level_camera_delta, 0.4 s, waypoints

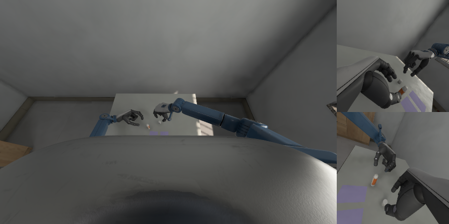R -72 888 456, -11 99 -11, -86 -4 51, 28, tips 21 32 176, 22 101 178, 9 62 105, -14 57 93, -30 55 85. L -254 900 435, 86 36 -37, -40 2 -92, 47, tips 22 -32 177, 34 -100 178, 9 -101 178, -14 -57 94, -30 -55 84. Camera 993, 0 86 51, 100 0 0

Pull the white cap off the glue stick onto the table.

R508454494499500500499t500500500i499499500m500500500r500500500l501500499 L468468514500500500499t500500500i500500500m500500500r500500500l499499499
